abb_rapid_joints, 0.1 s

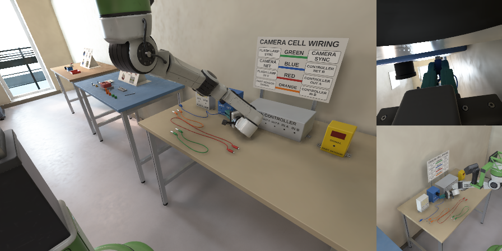R joints -9 63 122 47 -15 -103 -45, 910 82 46, 44 90 -6, 0 -7 -100, 11. Torso joints 557. Base. Camera 48 -557 595, 55 66 -51, 73 -68 -8
MoveAbsJ [-8.9,63.1,122.1,46.8,-15.3,-102.5,-45.0], vmax, fine, tool0;
g_MoveTo 10.9;
Set_torso [556.7];
Set_base [0.0,0.0,0.0];

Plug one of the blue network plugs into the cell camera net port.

MoveAbsJ [-8.2,63.0,121.5,45.0,-14.7,-100.4,-44.2], vmax, fine, tool0;
g_MoveTo 0.0;
Set_base [0.2,0.1,0.0];
